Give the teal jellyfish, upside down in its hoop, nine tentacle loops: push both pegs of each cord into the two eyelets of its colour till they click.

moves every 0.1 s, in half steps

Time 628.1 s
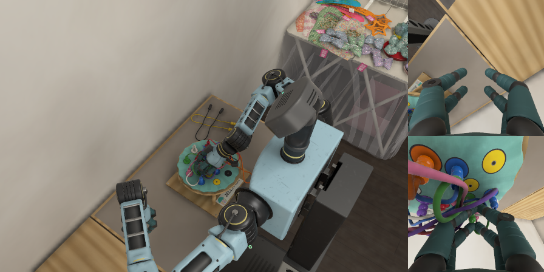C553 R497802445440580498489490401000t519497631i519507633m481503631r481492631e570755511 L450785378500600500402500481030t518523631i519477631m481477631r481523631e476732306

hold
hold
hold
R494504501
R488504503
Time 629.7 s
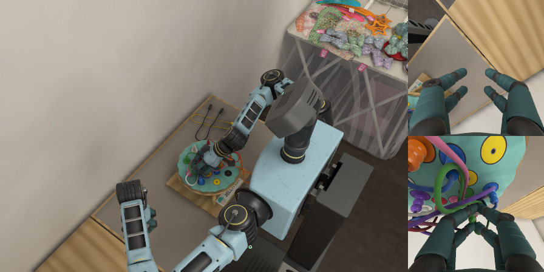C553 R494800445440580498489490401000t519497631i519507633m481503631r481492631e569754511 L450785378500600500402500481030t518523631i519477631m481477631r481523631e476732306

R531390510e509444521
R535374506500496500500e507432521
R533372506500490498500
R526398505502476498500
R517428508502464496500
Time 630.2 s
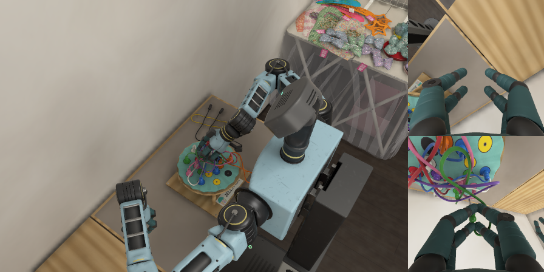C553 R499779447440580496493490401000t519497631i519507633m481503631r481492631e571743514 L450785378500600500402500481030t518523631i519477631m481477631r481523631e476732306

R509456509502454496500
R505470511500450496500
R503478510500448498500
R503480510500446498500
R501482508502446498500
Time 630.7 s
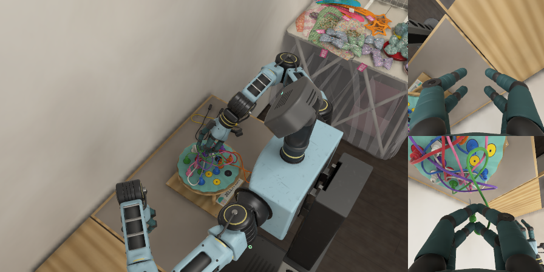C553 R500772448446582478525491404000t519497631i519507633m481503631r481492631e579739517 L450785378500600500402500481030t518523631i519477631m481477631r481523631e476732306

R499484508502446498500
R499484508502448498500
R499484506502448498500
R497484506502448498500
R497484506502446498500
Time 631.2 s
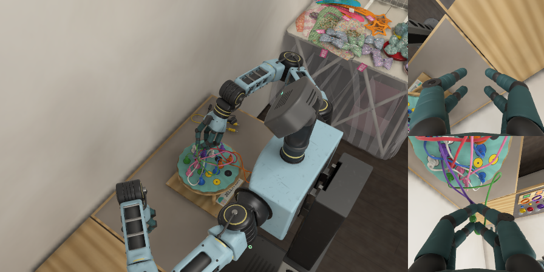C553 R500769449459583463557491418000t519497631i519507633m481503631r481492631e580739518 L450785378500600500402500481030t518523631i519477631m481477631r481523631e476732306

R496484503504446499500
R496484503504446499500
R496484503504448499500
R496484501504448500500
R494484501504448500500
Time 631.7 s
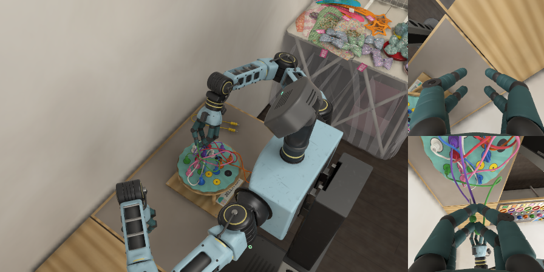C553 R499766450475585453582492443000t519497631i519507633m481503631r481492631e575739516 L450785378500600500402500481030t518523631i519477631m481477631r481523631e476732306

R494484501504446500500
R492484499504446500500
R492484499504446500500
R492484497504448500500
R492484497504448500500
